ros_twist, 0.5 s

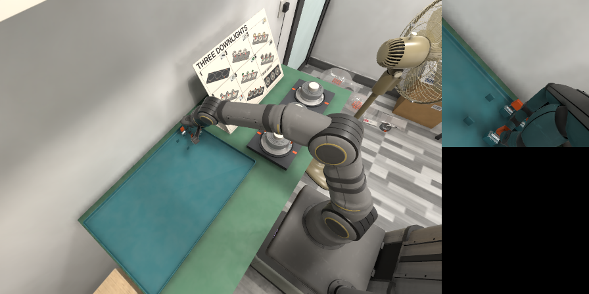R 607 26 63, 0 0 -100, 100 -1 0, 0, tips 13 31 104, 14 44 105, 6 36 55. Base. Camera 238 287 688, 34 -38 -86, -80 -60 -5

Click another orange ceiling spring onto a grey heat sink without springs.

twist: {linear: {x: 0.000, y: 0.000, z: 0.057}, angular: {x: 0.00, y: 0.00, z: 0.00}}
gripper: {position: 0.000}
thumb: {thumb_x: 0.000, thumb_y: 0.000, thumb_z: 0.000}
index: {index_x: 0.000, index_y: 0.000, index_z: 0.000}
middle: {middle_x: 0.000, middle_y: 0.002, middle_z: -0.004}
cmd_vel: {linear: {x: 0.000, y: 0.000}, angular: {z: 0.000}}
